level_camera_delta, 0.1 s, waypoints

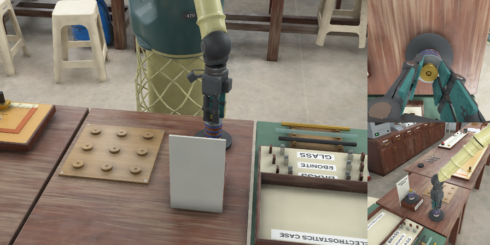R 90 827 1277, 0 100 -1, 44 1 90, 27. Base. Camera 935, 0 56 83, 100 0 0

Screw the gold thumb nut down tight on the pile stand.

R500500500501501500523 B500500500
